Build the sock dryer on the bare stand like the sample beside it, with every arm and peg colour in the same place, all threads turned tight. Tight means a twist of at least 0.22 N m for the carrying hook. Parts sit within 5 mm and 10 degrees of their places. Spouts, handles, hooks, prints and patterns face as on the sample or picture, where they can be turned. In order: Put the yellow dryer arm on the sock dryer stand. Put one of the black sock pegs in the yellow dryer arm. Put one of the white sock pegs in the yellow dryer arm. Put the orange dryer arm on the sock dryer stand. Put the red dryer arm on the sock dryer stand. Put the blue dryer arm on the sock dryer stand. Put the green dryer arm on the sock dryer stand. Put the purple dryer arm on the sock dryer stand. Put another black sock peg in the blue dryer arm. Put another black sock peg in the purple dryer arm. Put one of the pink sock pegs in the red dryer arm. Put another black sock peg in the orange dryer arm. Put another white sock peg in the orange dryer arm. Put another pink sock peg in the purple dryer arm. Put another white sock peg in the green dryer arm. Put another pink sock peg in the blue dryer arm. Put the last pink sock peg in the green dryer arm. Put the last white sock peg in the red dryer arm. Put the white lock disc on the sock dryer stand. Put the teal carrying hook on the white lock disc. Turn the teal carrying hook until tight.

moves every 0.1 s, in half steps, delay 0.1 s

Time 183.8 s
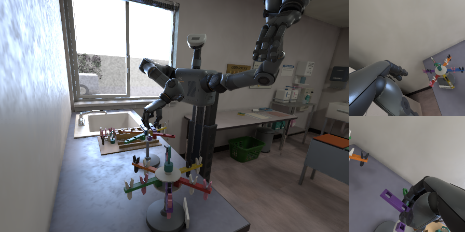C517 R477575447495600496408494461012t516533623i525562624m506561625r487542557e459505536 L572491387500600501573499569096t517513622i529394623m506393625r482393621e612503463

R496528502498498501500
hold
hold
hold
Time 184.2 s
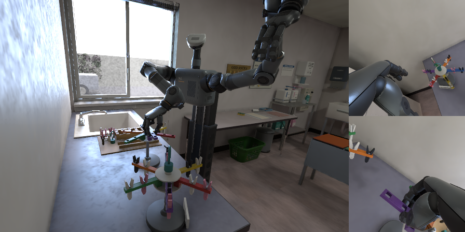C517 R477581446495600496409493460012t516533623i525562624m506561625r487542557e460509535 L571490388501600500573499569096t517513622i529394623m506393625r482393621e612503463

R500506500502498499500
R500510500504496498500
R500510500502496499500
R500510500
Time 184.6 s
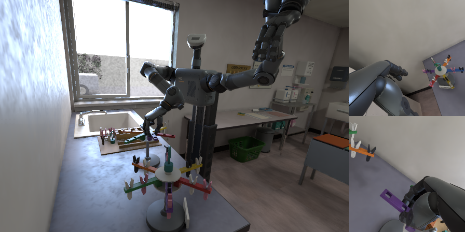C517 R478582446495600497409494459012t516533623i525562624m506561625r487542557e460510535 L571490388500600500573499569096t517513622i529394623m506393625r482393621e612503463

R500510500
R500512500502500499500
R501516502503500501500
R500518500503500501500
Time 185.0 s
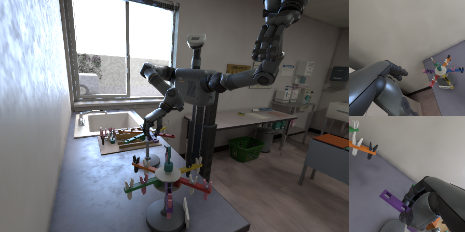C517 R478585446496600498409495458012t516533623i525562624m506561624r487542557e460511534 L571490388500600500573499569096t517513622i529394623m506393625r482393621e612503463

R500516500
R500510500
R500504500501500502500
hold
